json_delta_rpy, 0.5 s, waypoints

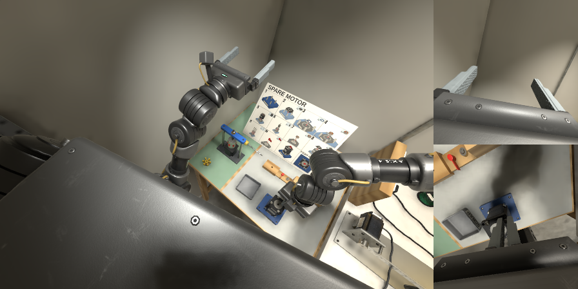R 353 -152 115, 0 1 -100, -43 -90 -1, 7. L 545 138 522, 93 -30 20, -32 -95 7, 110. Base. Camera 113 31 769, 48 24 -85, 44 -90 0

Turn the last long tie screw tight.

{"right": {"position": {"x": -0.7, "y": -0.5, "z": 0.9}, "rotation": {"roll": 0.1, "pitch": 0.1, "yaw": -6.9}, "grip": 0.00}, "left": {"position": {"x": -0.7, "y": -0.5, "z": 0.3}}}
